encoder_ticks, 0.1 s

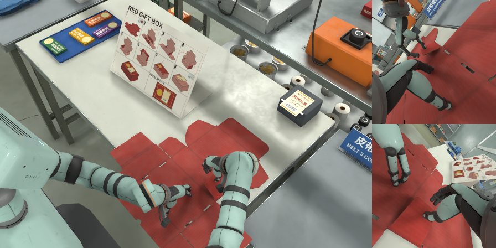R joints 56 22 -34 63 100 -87 -31, 554 -51 840, 0 2 -100, 8 100 2, 28, tips 13 20 105, 18 61 105, 4 60 105. L joints 37 7 -56 102 33 -118 104, 411 -40 813, 3 3 -100, -100 2 -3, 81, tips 13 9 103, 18 -89 104, 4 -90 105. Torso joints 255. Base. Camera 87 -444 1870, 42 46 -78, 73 -68 -1
2681,2296,1666,2769,3180,1064,1697,28,13,20,105,18,61,105,4,60,105,2466,2127,1412,3211,2424,702,3226,81,13,9,103,18,-89,104,4,-90,105,255,0,0,2048

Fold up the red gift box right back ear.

2688,2315,1671,2772,3201,1039,1703,21,13,24,105,18,57,105,4,55,105,2467,2129,1410,3201,2426,712,3224,72,14,6,103,18,-89,104,4,-88,107,255,0,0,2048
